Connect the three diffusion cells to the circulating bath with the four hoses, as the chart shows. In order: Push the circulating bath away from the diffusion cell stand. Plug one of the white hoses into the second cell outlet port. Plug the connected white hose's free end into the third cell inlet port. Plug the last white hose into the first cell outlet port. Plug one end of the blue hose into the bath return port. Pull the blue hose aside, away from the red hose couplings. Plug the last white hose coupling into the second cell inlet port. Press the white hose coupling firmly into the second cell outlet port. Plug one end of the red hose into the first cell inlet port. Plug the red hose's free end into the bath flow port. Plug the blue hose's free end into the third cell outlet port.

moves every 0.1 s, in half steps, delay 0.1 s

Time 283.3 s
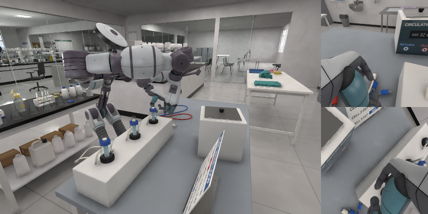C519 R516575463501573569466564432010t524537633i526580636m508554593e411516439 L500605513499591458401492487019t524469634i525414635m509446593e551515602

L518532514509516488500
L512522509507510492500
L506512507504506495500
hold
hold
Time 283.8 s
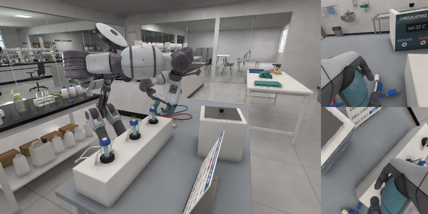C519 R516575463501573569466564432010t524537633i526580636m508554593e411516439 L503610516501593463400500496019t524469634i525414635m509446593e552516603

hold
L501512481t500497500i500503500e497500481
Re499492502 L500524461500502500500t501496499i501504499m500500499
L500536446500504500500t500499500i500501500m499500500
L499540444498506499500t500499499i500502499
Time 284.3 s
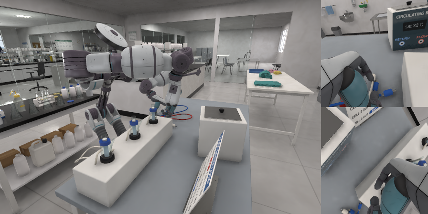C519 R516574463501573568466564432010t524537633i526580636m508554593e411515439 L503614509501593463400500497015t524466633i526417635m509445592e550517597

L500544457t501494498i501507498m500500498
L500540472t500499500i500501500m500500501
L501534487t500497499i500503499m500500499
L499524497500502500500t499503501i499496501m500500502
L499514502t500502501m500500501
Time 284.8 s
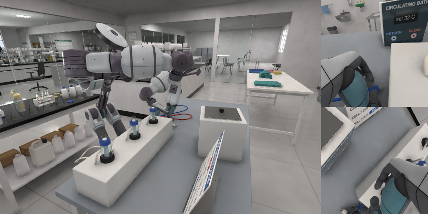C519 R516575463501573568466564432010t524537633i526580636m508554593e411515439 L503624503500593463400500499010t524464632i526420634m508446592e550525591

hold
Li500499501
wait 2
L500504500500498500500
L498508499
L499510497
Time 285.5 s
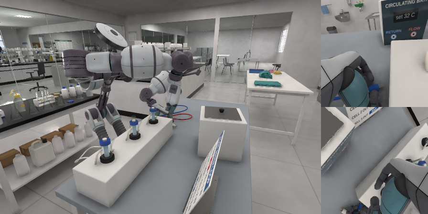C519 R516575463501573568466564432010t524537633i526580636m508554593e411515439 L503625503500593463400500499014t524466633i526417635m508446593e550526590

L501510498
L500512500
L499512502
L500500500
hold
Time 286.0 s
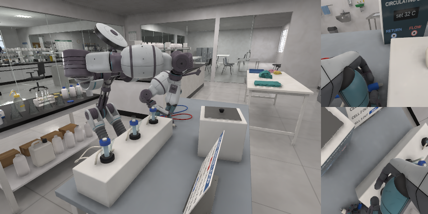C519 R515574464501573568466564432010t524537633i526580636m508554593e411515439 L503626503501593463400501499014t524466633i526417635m508446593e549526590

hold
hold
hold
hold
Lt500497500i500503500
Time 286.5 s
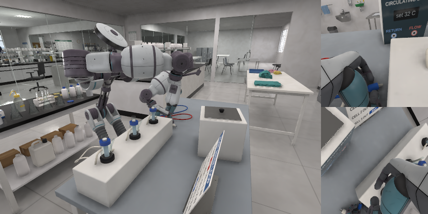C519 R516575463501573568466564432010t524537633i526580636m508554593e411515439 L503626503501593463400500499014t524466633i526417635m508446593e550526590

L497500501t500495500i501505500
hold
L500500500i501505500
Li500505500
Li500505500
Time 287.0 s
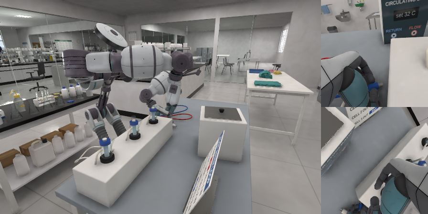C519 R516575463501573569466564432010t524537633i526580636m508554593e411515439 L503626503500593463400500499006t524461633i527424635m508446593e550526590

Lt500498500i500505500
Lt500497500i501505500
Lt500500499i500501500
Lt500497498i500503498m500500498
Lm500500497
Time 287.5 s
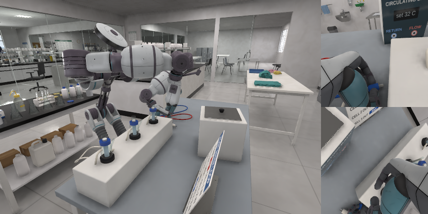C519 R516575463501573569466564432010t524537633i526580636m508554593e411515439 L503626503500593463400500499004t524460633i527427636m508446593e550526590

Lt500496499i501504498m500500496
Lm500500496
Lt501495499i501505498
Lt501495498m500500497
Lt501494498i501506498m500500496
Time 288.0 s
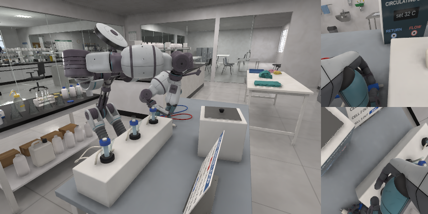C519 R516575463501573569466564432010t524537633i526580636m508554593e411515439 L503626503500593463400500499003t524459633i527428636m508445587e550526590

Lt500493498i501507497
Lt500493497m500500496
Lt500492497i501508496m500500496
Lt501493497i501507496
Lt501494498i501506497m500499497
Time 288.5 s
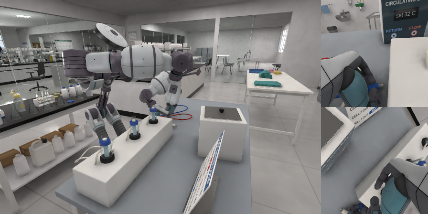C519 R516575463501573569466564432010t524537633i526580636m508554593e411515439 L503626503500593463400500499002t524459633i527428636m508445582e550526590

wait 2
Lm500500499
Lt500495498
Lt500498499i500503499
Lt500501500i500499500m500500501
hold
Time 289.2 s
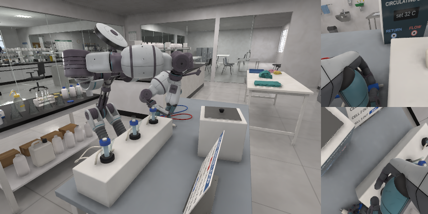C519 R516575463501573569466564432010t524537633i526580636m508554593e411515439 L503626503500593462400500499003t524460633i527428636m508444579e550526590

Lt500501500i500499500
Lt500501500i500499500
Lt500502500i500498500
Lt500505500i499495500
Li499496500
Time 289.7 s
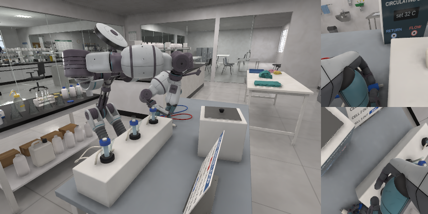C519 R516575463501573569466564432010t524537633i526580636m508554593e411515439 L503626503500593463400500499006t524462633i527426636m508444580e550526590

Lt500502500i499497500m500501502
Lt500499500i500498499m500501506
Lt500497500i500499499m500500507
Lm500500507
L500502500
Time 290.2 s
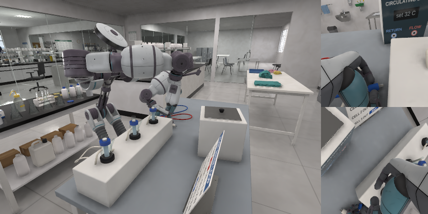C519 R516575463501573569466564432010t524537633i526580636m508554593e411515439 L503626503500593463400500499010t524464633i526421635m508445585e550527590

L500506500
L500508500m500500501
L499508502m500500501
L500500500500500500500
hold
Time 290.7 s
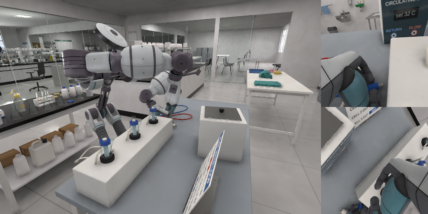C519 R515575463501573568466564432010t524537633i526580636m508554593e411515439 L502626503501593463400501499008t524462633i526421635m508446589e549527589

hold
Lm500500501
hold
hold
hold
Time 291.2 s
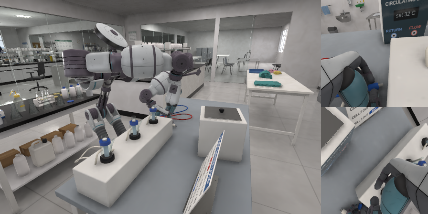C519 R516575463501573569466564432010t524537633i526580636m508554593e411515439 L502626503501593463400501499008t524462633i526421635m508446590e549527590

hold
L500502500i500501500m500500503
L499504502t500496500i501504500
L499506502i501505500
L500506500t500496500i501505500
L501508498t500501500i500502500
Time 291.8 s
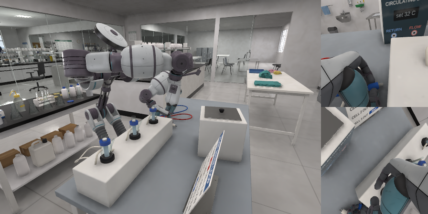C519 R515575463501573568466564432010t524537633i526580636m508554593e411515439 L502626503501593463400501499003t524459633i527425635m508446593e549527589

L501510498t500500499i500501499m500500499
L500512500m500500497
Lt500498499i500502499m500500496
L502512501
L502514501m501500497
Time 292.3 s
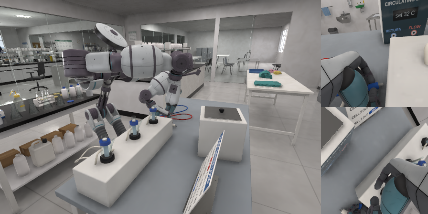C519 R515575463501573568466564432010t524537633i526580636m508554593e411515439 L502627503502593463400502499003t524459633i527425635m508446590e549527589

Li500501500
L499512502m501499498
hold
hold
hold
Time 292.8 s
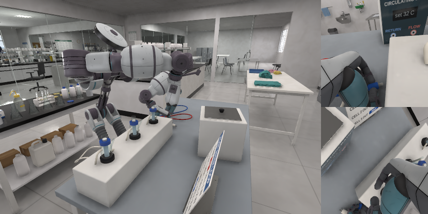C519 R515575463501573568466564432010t524537633i526580636m508554593e411515439 L502627503502593464400502499003t524459633i527426635m508445587e549527588

Lt501496499i501504499
L499510502t501492497i501507497m500500498
L501506503t502489496i502510496m500500496
L501504503t501490496
L500502500t501490496i502510495m500500496
L500500500m501500496
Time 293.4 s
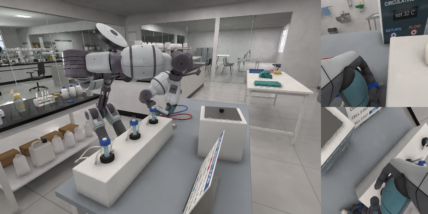C519 R516575463501573569466564432010t524537633i526580636m508554593e411515439 L502627503502593463400501499002t524458633i527427635m508445583e549527589

L500498500
Lt501491496i501508496m500499497
Lt501492497
Lt501495498i501505498
Lt501496498i501504498
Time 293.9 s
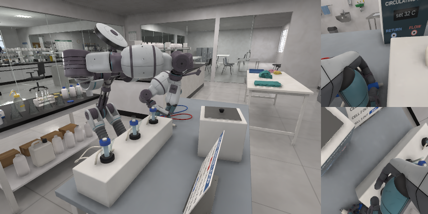C519 R516575463501573569466564432010t524537633i526580636m508554593e411515439 L502626503501593463400500499002t524458633i527427635m509444579e550527590

hold
R500498500 L502498501
R500488500 L511486500t500495498
R500476500 L524478499
R500466500 L546482492
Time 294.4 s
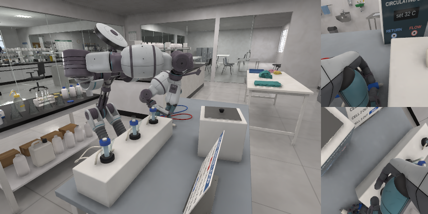C519 R516573463501573569466565432010t524537633i526580636m508554593e410514439 L504625502501593463400500499003t524458633i527427635m508444579e550525592

R499462502 L561490487
R502460501 L569494484e511486539
R500462500 L568494486e508488535
R500466500 L561488492t501494498i501506497e507486537
R500472500e501492503 L550484498t501493498i501507497e506486535
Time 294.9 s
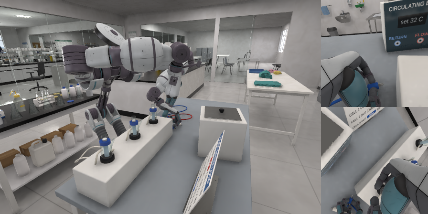C519 R516563463501573568465564432010t524537633i526580636m508554593e410509440 L519622499501593463400500499003t524458633i527427635m508444579e552522602

R500478500e500488504 L535484499t501492497
R500486500e499490504 L523490501t501495498i501505498
L511494500
hold
hold
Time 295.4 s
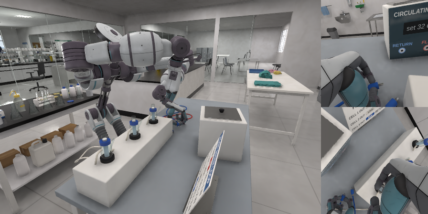C519 R516559463501573568466564432010t524537633i526580636m508554593e411508441 L526619499501593463400500499002t524458633i527427635m508444579e553520606

R500500500
L500500500
hold
hold
B501499502
L498502499 B508494513
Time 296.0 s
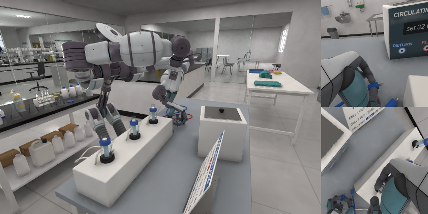C519 R516559464501573569466564432010t524537633i526580636m508554593e411508441 L527619499501593463400500499002t524458633i527427635m508444579e553520606

B519487531
B529481549
L507506494 B536477559
B538476562
B535477556
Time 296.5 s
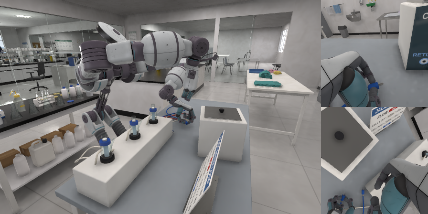C519 R543559470489573568477565427010t524537633i526580636m508554593e443508430 L547620507507593463402500482002t525458633i527427635m508444579e555521617

B526482544
B514490525
hold
hold
hold
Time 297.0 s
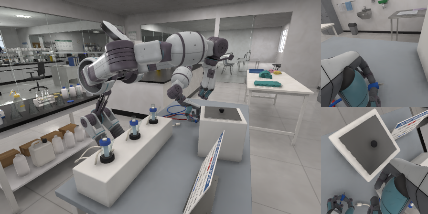C519 R555559476483573566484564425010t524537633i526580636m508554593e460508427 L557619513510593464404500474002t525458633i527427635m508444579e556521623

hold
hold
hold
hold
hold
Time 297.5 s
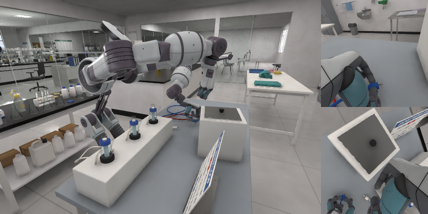C519 R555559475483573567484565425010t524537633i526580636m508554593e459508427 L557620513510593464404500474002t525458633i527427635m508444579e556521623

hold
hold
hold
R520496488500494494500 L511478504495498496500
R539490477500488485500 L523450511490494492500
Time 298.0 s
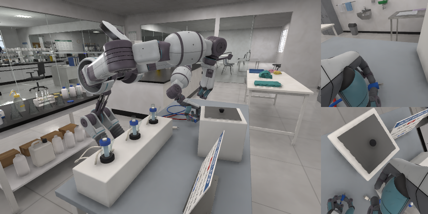C519 R556559475483573566484565425010t524537633i526580636m508554593e459508427 L557619513510593464404501474002t525458633i527427635m508444579e556521623

R557486469498482478500 L535424516485492490500
R570484463496478473500 L540412518482490486500e489472556
R577482457495476470500 L544408519480490486500e485468554
R580480454493476469500 L544406519480490486500i501506497e484472556
R580480454493474469500 L545406518479490487500i501505497e484476558
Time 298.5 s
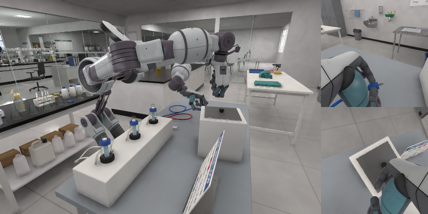C519 R575554464488579561515562423010t524537633i526580636m508554593e465508431 L568595517525583450407507465002t524458633i527427635m508444579e552513638

R580480456490474470500 L544406519479490487500e482480555
R580480456488476470500 L545406518479492487500e481482553
R580480456488476470500 L545406518481492488500e482484551
R580482454486476469500 L543404517480492490500e482484547
R580486454486476471500 L542404514480492490500e482484540
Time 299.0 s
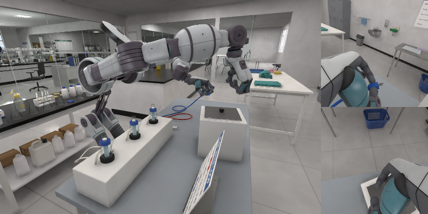C519 R595549452495586550547547425010t524537633i526580636m508554593e471509437 L580570521537570439411509456002t524458633i527427635m508444579e547508651

R580494456484478470500 L541404512480494492500e481484538
R577512457483478472500 L539404511481494493500i500506497e482484534
R569542463487484480500 L537400510481494495500i500505498e482480529
R556572468493492486500 L535402509483494495500i501506497
R536590480495496491500 L538402508482494497500i501505498
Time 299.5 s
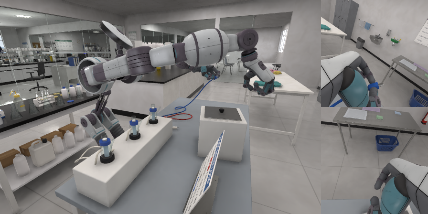C519 R614556442504591540566528430010t524537633i526580636m508554593e480516443 L590544524544557430414506450003t524458633i527427635m508444579e543503660

R516588487 L538402508484494498500t501494498i501506497e486484518
R504570495 L536400508485494500500t501495498i501505497e486478514
R498548499501502498500 L532398506485494500500t501494498i501506497e486474507
R497526501 L527398498484494502500t501495498e493478497
L517408485485494505500t501494498i501507497e507496481
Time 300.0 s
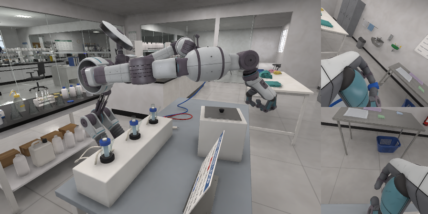C519 R616572440505592539567526430010t524537633i526580636m508554593e480524441 L599520525548547426416499445002t524458633i527427635m508444579e540499663

R502500501 L490456460487494506500t501492497i501508496
L463510436486494507500t501491497i501509496
L445548427488494508500t501490496i502510495
L439560431490494509500t501494498i501507497
L435568440489494511500t501496498i501505497e522506433
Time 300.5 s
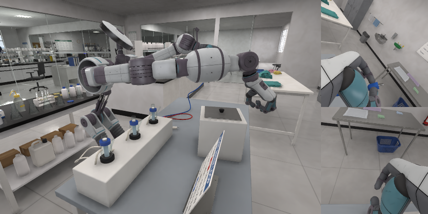C519 R616572440505592539567526430010t524537633i526580636m508554593e480524441 L591518510549542423420485441002t524458633i527427635m508444579e545499648

L435570446490494513500e519506435
L434572450492494514500e519512435
L434574455493494517500t501494498i501506497e518518432
L433574457493494517500t501495499i501505498e517518436
L432574460495492519500t501494498i501506497e511506433
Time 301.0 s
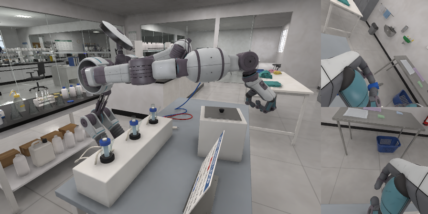C519 R616572440505592539567526430010t524537633i526580636m508554593e480524441 L573537498548542423427471439003t525458633i527427635m508444579e550503631

L430576464495492519500t501495498i501505497e507504432
L429574468496492520500i501506497e509516433
L429576468496492520500i501505497e511530429
L431574467496492522500t501494498i501506497e509530433
L434578465498492523500t501495498
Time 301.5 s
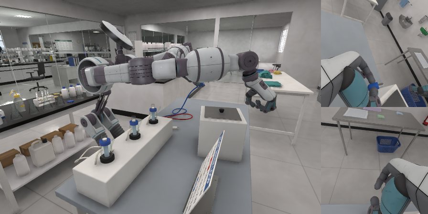C519 R616572440505592539567526430010t524537633i526580636m508554593e480524441 L555557489546546424438455435003t525458633i527427635m508444579e553508612

L435578468499490523500t501494498
L436582471499490523500t501495498
L442582473500490522500i501505498
L450582478499492519500e503550449
L464578483500492515500e501542460
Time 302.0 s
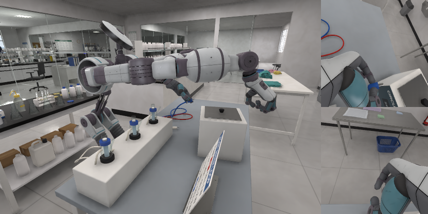C519 R616572440505592539567526430010t524537633i526580636m508554593e480524441 L540576482544553427453445431003t525458633i527427635m508444579e554518598

L480564492500496511500
L489546496
L497524501i501506497
Li501505497
hold
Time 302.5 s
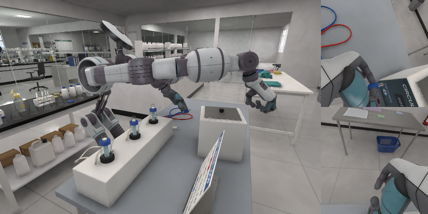C519 R616572440505592539567526430010t524537633i526580636m508554593e480524441 L536589481542556428458442430002t525458633i527427635m508444579e554526592

hold
hold
hold
L503504488503498510500
L503508475506498522500
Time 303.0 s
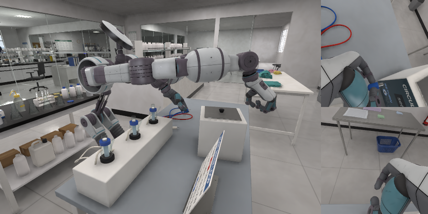C519 R616572440505592539567526430010t524537633i526580636m508554593e480524441 L536589480542556428458442430003t525458633i527427635m508444579e554526592

L504512467508498529500
L507516466509498532500
L506524468508498533500t501494498i501506497
L505530472509498532500t501493497i501508496
L505546472505500521500t501492497i501509496
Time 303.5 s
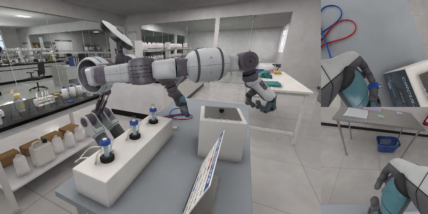C519 R616572440506592539567526430010t524537633i526580636m508554593e480524441 L537595472525572435478439424002t524458633i527427635m508444579e554533588

L504562474t501493497i501508496
L501570477t501492497e495532479
L502568479t501491496i502509495
L501558486t501490496i502511495
L500550489t501489495i502511494
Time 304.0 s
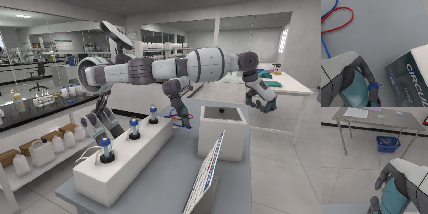C519 R616572440506592539567526430010t524537633i526580636m508554593e480524441 L538610466522573435480438424002t524458633i527427635m508444579e553540583

L499536491i502512494
L500528494t501492497i501508496
L501516496t501495498i501505497
hold
hold
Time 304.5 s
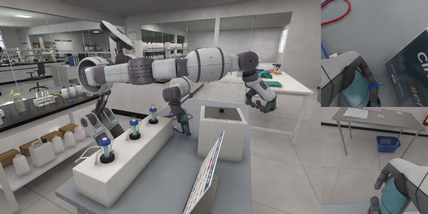C519 R616572440505592539567526430010t524537633i526580636m508554593e480524441 L538618464522573435480438424002t524458633i527427635m508444579e552546581

hold
hold
R501520503 L512498498500496500500
R501540503 L524498499502492501500
R500554504 L529500497502492501500
R501552503 L528500494501492503500
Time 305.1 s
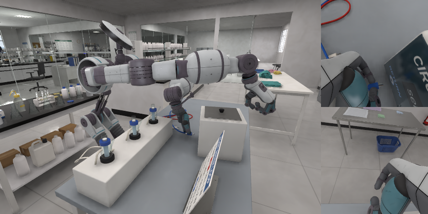C519 R616577441505592539567526430010t524537633i526580636m508554593e479527440 L541618464524573436483439423002t524458633i527427635m508444579e552546581

R500550504 L521500495
R499550504 L514500497500498500500
R500552506 L510500497
R500550504 L510500497
R500550504 L510500497
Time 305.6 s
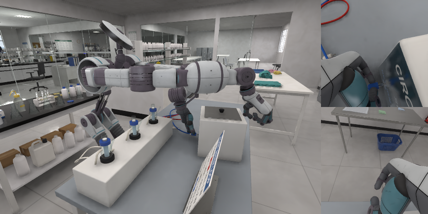C519 R616591442505592539567526430010t524537633i526580636m508554593e479533440 L546618463525574437485439422002t524458633i527427635m508444579e552546581

R499552504 L510500497
R497546503 L507500498i501506497
R494540504e496510494 Lt501493498i501508497
R491526505 Lt502492497i502509496
R490514505 Lt502491497i502510495
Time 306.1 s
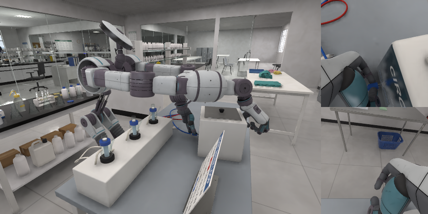C519 R615602443505592539567526430009t525537633i526580636m508554593e479537439 L547618463525574437485439422002t523458633i527427635m508444579e552546581

R490508505 Lt503490496i502511494
R492506503 Lt503489496i502512494
Rt498497501
Rt497497501
R495504502t497496501 Lt503486494i503514492
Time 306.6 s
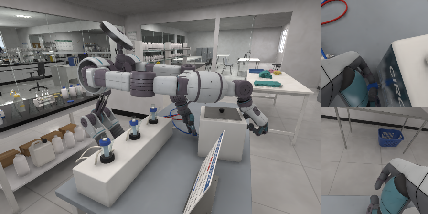C519 R614603443502591541566529431008t526539633i526580636m508554593e480537439 L547618463525574437485439422002t523458633i527427635m508444579e552546581

R493504502t496496500 L507498498499496504500t505478489i505521487m500500501
L512498496496494505500t505475486i505524484
R490504503t496495500 L519498497493492508500t505474486i505525484
Rt496495500 L521500495490492509500m500500499
R488504502t495495500 L523500496487492510500i505525483
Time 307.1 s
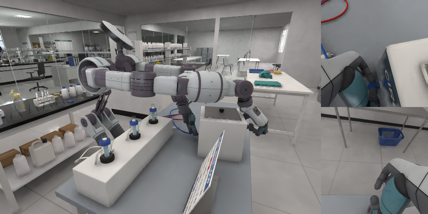C519 R614603443501591541566530431008t526539633i526580636m508554593e480537440 L548617462525573436490436424001t523457633i527427635m508444580e552547582

R488504502495500490500t495494500 L525500497485494511500t506475486i505525484
R488504502 L527500498483494510500
R488504502t494492500 L527502496484494509500
Rt494492499 L520502497484498507500
R488504502t493492499 L520500497487498506500
